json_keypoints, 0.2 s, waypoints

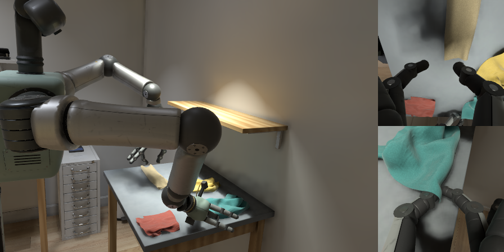R 622 -110 18, 78 21 -59, 38 -91 18, 0, tips 0 -9 146, 23 95 135, 0 7 148, -23 92 138. L 492 236 127, 0 0 -100, 100 2 0, 37, tips 0 28 145, 23 -103 129, 0 -26 146, -23 -103 129. Base. Camera 136 -875 560, 42 88 -22, 91 -41 7
{"right": {"points": [527.8, -135.2, 89.1, 617.7, -101.3, 16.5, 625.3, -119.5, 20.1], "thumb": [0.0, -8.8, 146.3], "index": [23.0, 95.3, 135.0], "middle": [0.0, 7.4, 148.4], "ring": [-23.0, 91.5, 138.2]}, "left": {"points": [491.6, 235.2, 246.7, 520.1, 236.1, 126.7, 463.3, 235.2, 126.7], "thumb": [0.0, 28.2, 144.5], "index": [23.0, -102.6, 129.2], "middle": [0.0, -26.4, 146.3], "ring": [-23.0, -103.0, 128.9]}, "base": [0.0, 0.0, 0.000]}

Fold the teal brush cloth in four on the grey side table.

{"right": {"points": [525.5, -134.0, 105.8, 613.3, -99.8, 30.9, 620.7, -118.2, 33.8], "thumb": [0.0, 11.2, 136.3], "index": [23.0, 88.5, 139.4], "middle": [0.0, -22.1, 131.4], "ring": [-23.0, 90.5, 138.6]}, "left": {"points": [491.5, 236.8, 246.6, 520.3, 236.2, 126.6, 463.1, 235.3, 126.5], "thumb": [0.0, 28.2, 144.4], "index": [23.0, -102.2, 129.6], "middle": [0.0, -27.1, 146.3], "ring": [-23.0, -102.2, 129.6]}}
